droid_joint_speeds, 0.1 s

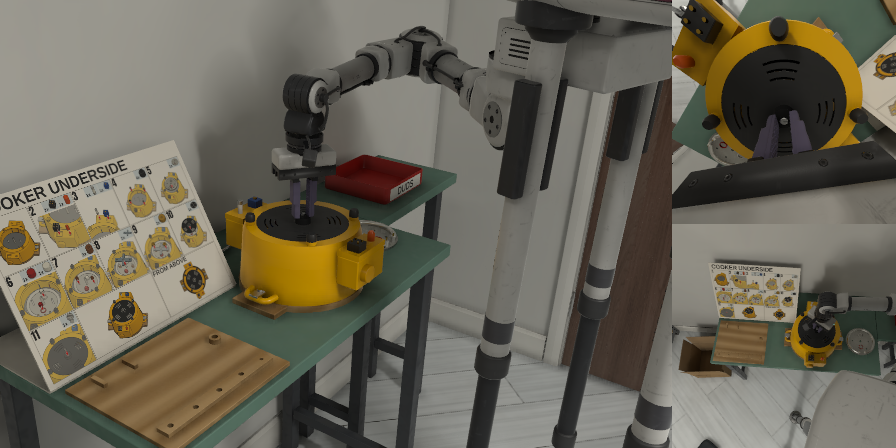R joints 23 97 -91 128 -85 85 -56, 522 248 912, 0 0 -100, 33 94 0, 17. Torso joints 641. Base. Camera -462 1044 1447, 68 -61 -41, -65 -76 4

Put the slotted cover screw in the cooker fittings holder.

[0.00, 0.06, -0.04, 0.00, 0.02, -0.06, 2.16, 0.84, 0.000, 0.000, 0.000, 0.00]
